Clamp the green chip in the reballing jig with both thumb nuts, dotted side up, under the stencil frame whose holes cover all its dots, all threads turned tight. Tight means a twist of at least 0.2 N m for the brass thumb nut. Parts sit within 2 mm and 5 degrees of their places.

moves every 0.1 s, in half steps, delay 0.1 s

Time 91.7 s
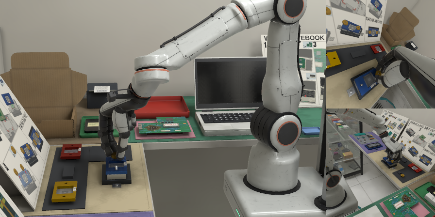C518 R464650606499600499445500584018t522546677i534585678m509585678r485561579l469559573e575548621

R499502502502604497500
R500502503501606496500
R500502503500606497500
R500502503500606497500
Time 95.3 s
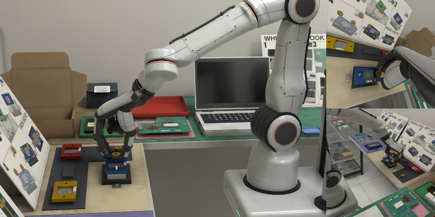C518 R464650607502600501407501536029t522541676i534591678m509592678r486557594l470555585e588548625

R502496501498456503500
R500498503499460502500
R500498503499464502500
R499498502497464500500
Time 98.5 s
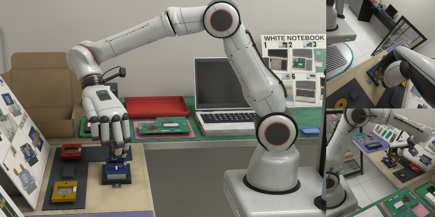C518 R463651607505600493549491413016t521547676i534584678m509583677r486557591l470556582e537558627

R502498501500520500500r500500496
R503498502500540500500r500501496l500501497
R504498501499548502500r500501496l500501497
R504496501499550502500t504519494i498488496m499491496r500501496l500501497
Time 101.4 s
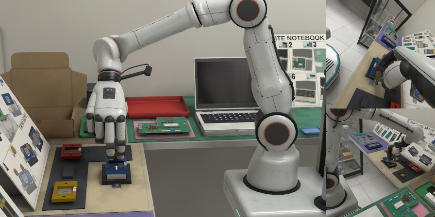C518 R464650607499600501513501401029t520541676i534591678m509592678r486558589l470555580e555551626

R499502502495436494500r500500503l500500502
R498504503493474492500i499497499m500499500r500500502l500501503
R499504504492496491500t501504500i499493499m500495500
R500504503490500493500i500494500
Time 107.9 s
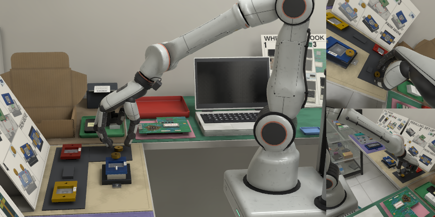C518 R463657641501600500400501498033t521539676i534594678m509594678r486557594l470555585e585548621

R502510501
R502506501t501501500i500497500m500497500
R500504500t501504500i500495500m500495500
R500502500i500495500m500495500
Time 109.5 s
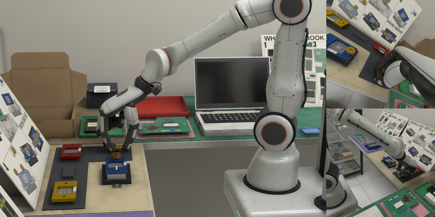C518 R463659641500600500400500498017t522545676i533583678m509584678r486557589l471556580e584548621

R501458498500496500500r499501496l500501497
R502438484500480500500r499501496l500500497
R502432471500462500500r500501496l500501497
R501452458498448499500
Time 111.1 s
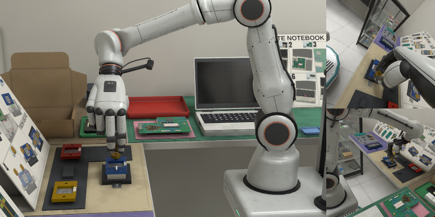C518 R464645605499600501509501400017t522545676i534582678m509584678r486561579l469559572e555551625

R503500440498430496500
R504506445500442497500
R503510452500462497500
R503508470500482497500t500512497i499495499
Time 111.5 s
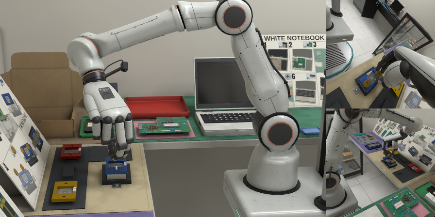C518 R465646592499600501556501417017t522545676i534582678m509584678r486561579l469559572e542556621

hold
R503498500
hold
R502498501
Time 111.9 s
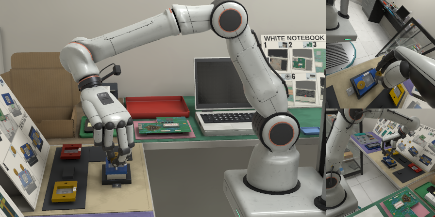C518 R465647588500600501563500422017t521545676i534582678m509584678r486561579l469559572e540557619

hold
hold
hold
R502496501
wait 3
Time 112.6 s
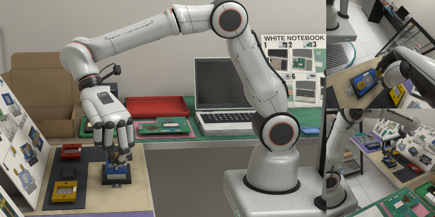C518 R465647588501600501563500422017t521545676i534582678m509584678r486561579l469559572e540557619

R503502500
R504504501
R504504501
R503502500
R503504500
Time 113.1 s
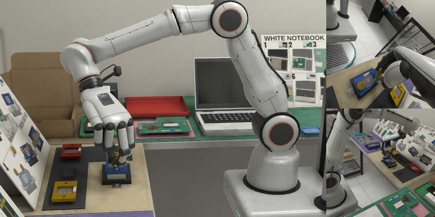C518 R465648588500600501563500422017t521545676i534582678m509584678r486561579l469559572e540557619

R502504501
R502502501
R502502501
hold
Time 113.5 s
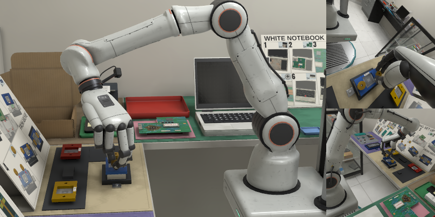C518 R465649588501600501563500422017t521545676i534582678m509584678r486561579l469559572e539557619

hold
hold
R502500501
R502504501
R502504501
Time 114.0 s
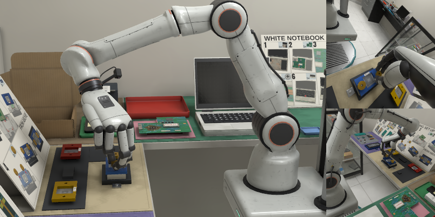C518 R465649588500600501563500422017t521545676i534582678m509584678r486561579l469559572e539557619

R502502501499506502500
R502500501499542502500t500511497i500496498m500492496
R502500501500582500500
R502498501500600500500
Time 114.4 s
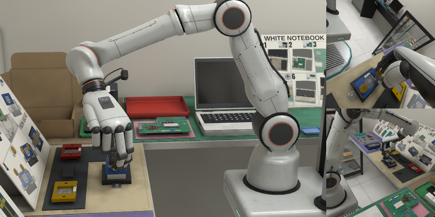C518 R465650588501600501545500411016t520545676i534582678m509583677r486561579l469559572e542556620

R502498501499604502500
R502498501499598504500
R502498501499590504500
R502498501499582504500
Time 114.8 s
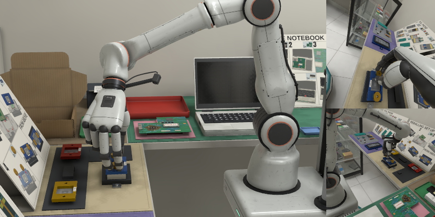C518 R465650588503600501472501404016t520545676i534582677m509583677r486561579l469559572e562549622

R502498501501572506500
R502498501501564506500t503511497i499497499
R502498501499556504500
R502498501500550503500
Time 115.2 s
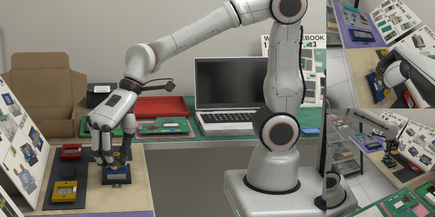C518 R465650588502600500427501431016t521545676i535582677m509583677r486561579l469559572e579548623

R503498500502546501500
R503498500503542502500
R503498500502538501500
R503500500502536501500
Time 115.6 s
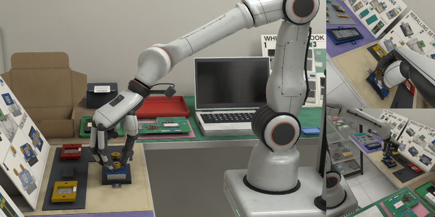C518 R465650588501600500409501459016t521546676i535583677m509583677r486561579l469559572e587548624

R502500501502534501500
R502498501502534501500
R503498500502536501500
R501500498502538501500
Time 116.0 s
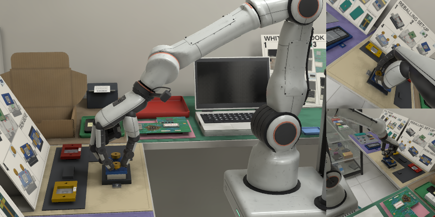C518 R465650588501600499401500485016t521546676i535583678m509583677r486561579l469559572e589548625

R500500500502542501500
R500498500501548498500
R500500500501552498500
R500500500503566500500
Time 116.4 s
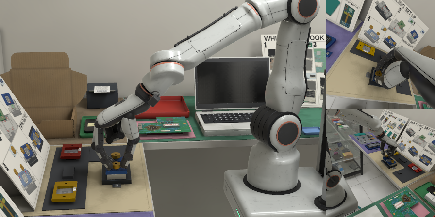C518 R465650588501600499402501519016t521546676i535583678m509583677r486561579l469559572e588548626

R500498500503580500500
R500498500503590500500
R500498500501598498500
R500498500501602498500
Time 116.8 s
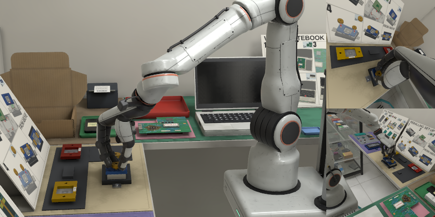C518 R465650588499600499431500572016t521546676i535583678m509583677r486561579l469559572e576548621

R499500502502606497500
R499500502501606496500
R499500502501608496500
R499500502500608497500
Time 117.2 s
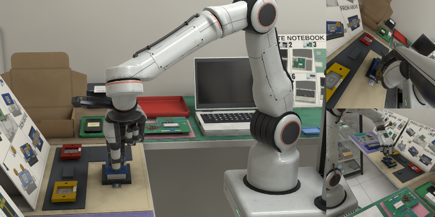C518 R465650588499600499504501600016t521545676i534582677m509583677r486561579l469559572e556552608

R499500502500608497500
R499500502500608497500t503511497
R499500502500608497500
R500500503498608499500
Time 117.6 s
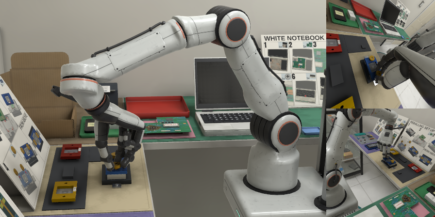C518 R465650588499600501575500566016t521545676i534582677m509583677r486561579l469559572e538560603

R500498503496608499500
R500498503496606499500t502506499i499498500m500496499
R500498503497600500500t500501500i500499500m500499500
R500498503497586500500t500499500i500501500m500501500
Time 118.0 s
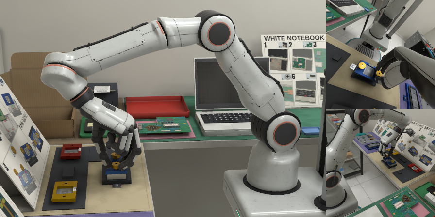C518 R465650588500600502600500492017t521545676i534583678m509583677r486561579l469559572e529564609

R500498503496552502500t500498500i500502500m500501500
R500498503496518502500t500498500i500502500m500502500
Rt500497500i500502500m500502500
Rt500498500i500503499m500503499
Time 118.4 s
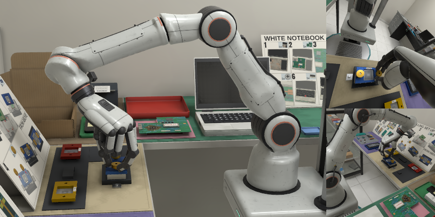C518 R465650588500600501592500461022t521543676i535585678m509586678r486561579l469559572e531562614

Rt500501500
R502498501500478500500t500501500i500502500r500500501l500500501
R502496501500440500500i500503501m500503501r500499502l501498505
R503496500500414500500t500499500i499503501r500497509l500498504
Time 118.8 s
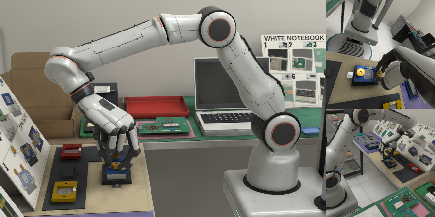C518 R465650588500600500596500473025t521542676i535588677m509589677r486561580l469559573e531562613

R501496498500404500500r500499506l501496505
R501498498503398500500r500499503l501497504
R501500498504394501500i500501500r500500503l501498504
R503500500504392501500
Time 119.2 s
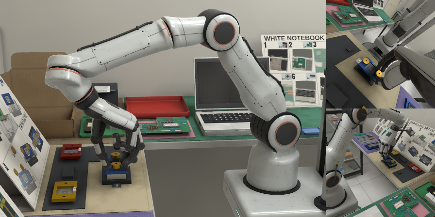C518 R465650588499600499590501544028t521542676i534591678m509591678r486559587l470554580e532563606

R503498500503392500500r500500503l501500502
R502496501503392500500r499500503l501501502
R502496501504390501500
R503496500503392502500r500499502l500501502
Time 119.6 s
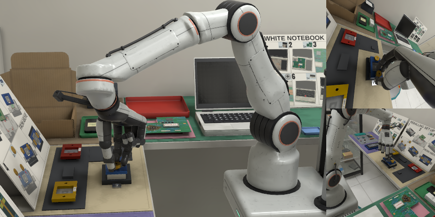C518 R465650588501600499528501596028t521542676i534592678m509591678r486559591l470555583e544557604

R503496500500394503500r500499502
R503496500500392503500
R502496501500394503500
R504498501500398503500
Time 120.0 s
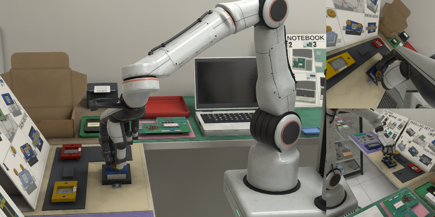C518 R465650588501600500450501586029t521542676i534592678m509591678r486558593l470555584e564549613

R504498501499404502500
R503496502498408503500
R502496501498420503500
R502496501498436503500
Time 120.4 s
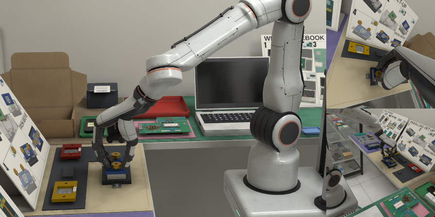C518 R465650588502600501405501532029t521542676i534592678m509591678r486558593l470555584e582548624

R502498501498446503500
R502498501498454503500
R500498503499460502500
R500496503497462500500
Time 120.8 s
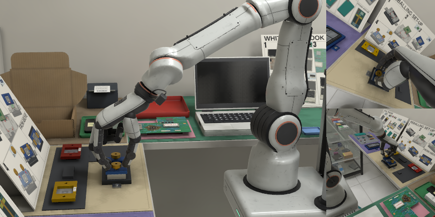C518 R466650588501600501400501493029t521542676i534592678m509591678r486558593l470555584e589548626

R500498503497464500500
R499498502499464502500
R500500500499466502500
R500500500497466500500
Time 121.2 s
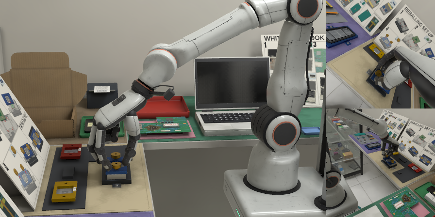C518 R465650588500600501406501466029t521542676i534592678m509591678r486558593l470555584e589548625

R502498501497462500500
R499498502498458499500
R499498502498456499500
R500500500497450500500
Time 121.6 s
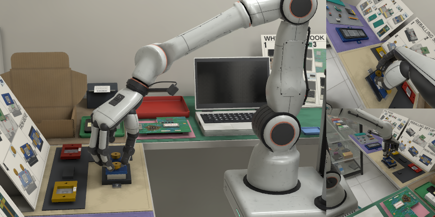C518 R465650588500600501420501440029t521542676i534592678m509591678r486558593l470555584e585548623

R500500500498444499500
R499500502498440499500
R499500502498430499500
R502500501500420497500t500499501i500499500
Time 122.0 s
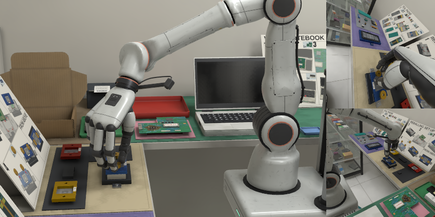C518 R465650588499600501453500412029t521542676i534592678m509591678r486558593l470555584e575548622

R500500500500410497500t500504501i500495500m500495500
R500502500498404496500i500495500
R499502502501400496500t501506500i500494500m500495500
R499502502501398496500t500501499i500494500m500495500
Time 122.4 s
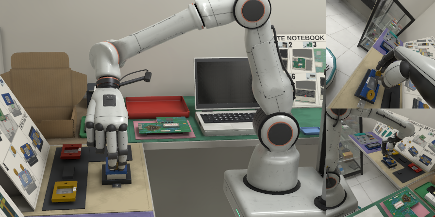C518 R465650588498600500520500402022t521544677i534587678m509587678r486558593l470555584e555551622

R500502500502418494500i500499500m500495500
R500502500502458494500t500506499i499498499m500499499
R502502501t501511497i499496498m500499498r500500497l500501497
Rt501515496i499493498m500497498r500500496l501501496
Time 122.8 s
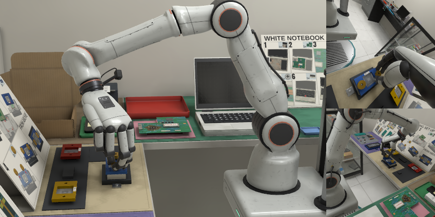C518 R465650588499600499563500423018t521546677i534585678m509584678r486558593l470555584e540557619

Rr500500496
R503500500501520498500m500495498r500500496l501501496
R504500501501560498500r500501496
R504500501500592500500i498494498r500501496l501501497
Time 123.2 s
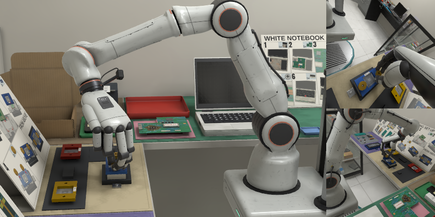C518 R465650588501600501554500416016t520547676i534584678m509584677r486558587l470557579e540557619

R504500501499602502500t503513497r500501496l500501497
R504500501498602503500
R504500501499594504500r500501496l500501497
R503500500499588504500
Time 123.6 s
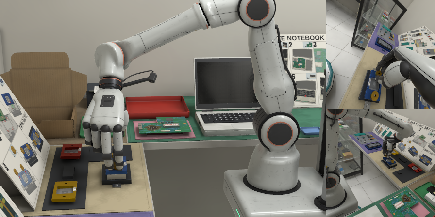C518 R465650588502600500482501402016t520547676i534584678m509584677r486559583l469558575e559550622

R503500500499580504500r500501497l500501498
R503500500499570504500
R503500500500562503500r499502498
R503500500500554503500
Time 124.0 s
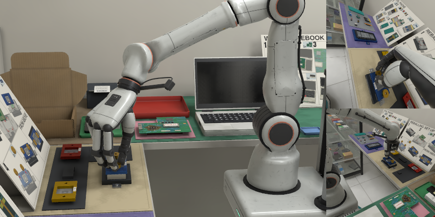C518 R465650588502600500432501427016t520547676i534584678m509584677r486560580l469559573e577548622

R501500498500546503500
R501500498502542501500
R501500498502540501500
R501500498500538503500
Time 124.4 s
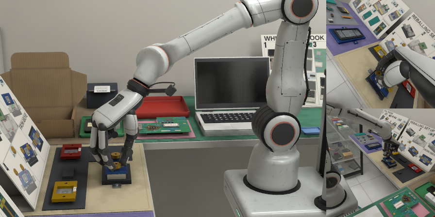C518 R465650588502600500411501455016t520547676i534584678m509584677r485561579l469559573e586548624

R501500498502536501500
R501500498502534501500
R501500498502536501500t504513497
R500500500502538501500
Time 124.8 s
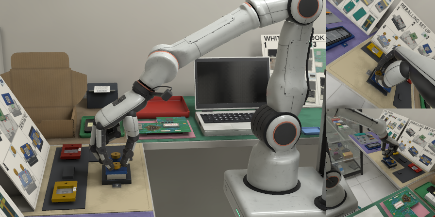C518 R466650588501600499402501481016t520547676i534585678m509584677r485561579l469559573e589548625

R500502500502540501500
R500502500502544501500
R500500500500548500500
R498500499501558498500
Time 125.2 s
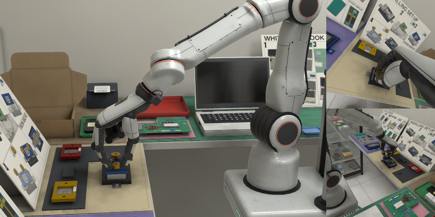C518 R466650588500600499401500512016t521547677i534585678m509584677r485561579l469559573e589548626

R498500499503574500500
R498502499503584500500
R498502499503594500500
R497500500501600498500
